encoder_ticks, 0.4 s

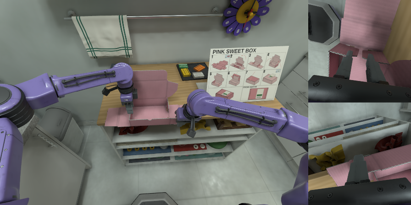R joints 80 57 92 124 -79 -88 93, 448 -146 898, 20 17 -96, -2 98 17, 0. L joints 103 25 69 83 -44 -94 -7, 537 93 919, -6 -1 -100, 100 2 -6, 33. Torso joints 728. Base. Camera 121 -6 1441, 65 -3 -76, -5 -100 0
2960,2702,3097,3454,1153,1044,3107,0,3221,2331,2832,2989,1544,981,1963,33,728,0,0,2048

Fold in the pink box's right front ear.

2978,2590,3091,3271,1223,1009,3043,0,3203,2324,2827,2971,1535,987,1953,35,727,0,0,2048
